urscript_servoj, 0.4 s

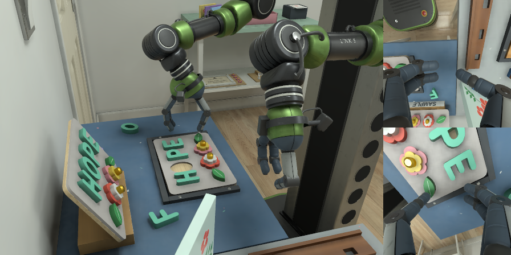R joints -16 0 85 30 -109 49, 395 -76 812, 5 3 -100, 86 -51 3, 61, tips 0 -40 146, 12 38 147, -12 38 147. L joints 0 -17 112 -38 -83 -107, 375 290 882, 0 0 -100, 30 95 0, 27, tips 0 23 129, 12 -21 131, -12 -21 131. Torso joints 738. Base. Camera 709 667 1268, -35 -79 -50, -91 41 0
servoj([-0.2742, 0.0038, 1.4787, 0.5255, -1.9035, 0.8588]) # right
rq_move(131) # right
set_thumb([0.000, -0.040, 0.146]) # right
set_index([0.012, 0.038, 0.147]) # right
set_middle([-0.012, 0.038, 0.147]) # right
servoj([0.0066, -0.2936, 1.9596, -0.6629, -1.4448, -1.8718]) # left
rq_move(200) # left
set_thumb([0.000, 0.023, 0.129]) # left
set_index([0.012, -0.021, 0.131]) # left
set_middle([-0.012, -0.021, 0.131]) # left
set_torso([0.738])
set_base([0.000, 0.000, 0.0000])

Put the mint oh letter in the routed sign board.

servoj([-0.0518, 0.1367, 1.3325, 0.4777, -1.8990, 0.7423]) # right
rq_move(124) # right
set_thumb([0.000, -0.042, 0.146]) # right
set_index([0.012, 0.041, 0.147]) # right
set_middle([-0.012, 0.040, 0.147]) # right
set_index([0.012, -0.022, 0.131]) # left
